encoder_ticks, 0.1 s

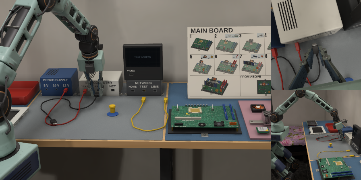R joints 7 43 5 84 2 34 -19, 691 -19 42, 32 6 -94, 24 -97 2, 20. Torso joints 278. Camera -881 -756 682, 88 32 -35, 33 -94 -4
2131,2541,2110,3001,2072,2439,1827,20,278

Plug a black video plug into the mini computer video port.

2130,2547,2111,2988,2072,2446,1827,0,278
